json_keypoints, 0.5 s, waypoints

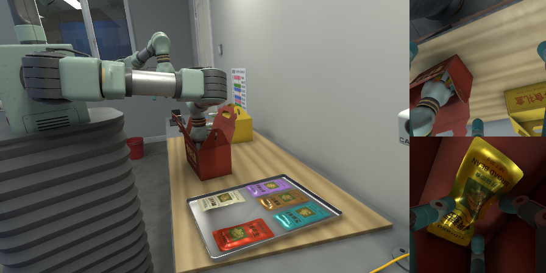R 500 -65 44, 0 0 -100, -96 27 0, 58, tips 0 -38 146, 32 18 147, -32 18 147. L 488 163 303, -3 -8 -100, 27 96 -9, 142, tips 0 82 147, 71 -41 147, -71 -41 147. Base. Camera 38 -814 426, 52 80 -31, 82 -56 -9
{"right": {"points": [500.4, -65.2, 163.7, 537.8, -75.6, 43.6, 462.5, -54.8, 43.8], "thumb": [0.0, -38.0, 146.4], "index": [31.7, 18.2, 146.8], "middle": [-31.8, 18.4, 146.7]}, "left": {"points": [490.8, 173.1, 422.7, 509.7, 240.9, 296.1, 465.6, 85.6, 310.1], "thumb": [0.0, 82.0, 146.6], "index": [71.1, -41.1, 146.5], "middle": [-71.1, -41.1, 146.5]}, "base": [0.0, 0.0, 0.000]}

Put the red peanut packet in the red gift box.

{"right": {"points": [501.1, -65.5, 191.1, 540.6, -76.5, 71.0, 461.0, -54.5, 71.2], "thumb": [0.0, -38.9, 146.1], "index": [34.2, 19.7, 146.9], "middle": [-34.5, 20.4, 146.5]}, "left": {"points": [491.0, 173.0, 422.7, 509.8, 240.9, 296.2, 465.7, 85.6, 310.0]}, "base": [-0.1, 0.0, 0.000]}
